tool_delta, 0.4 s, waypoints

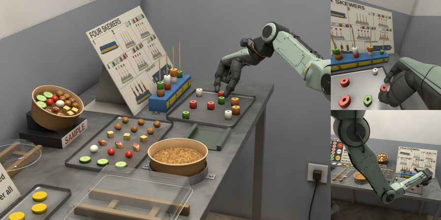R 177 639 1738, -37 90 -20, -47 1 88, 17, tips 19 31 149, 20 81 150, 8 52 89, -13 48 80. Base. Camera 672, -1 38 93, 100 2 0

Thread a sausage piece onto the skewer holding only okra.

R497499505499500500499t500500500i500498500m500500500r500500500 B500500500
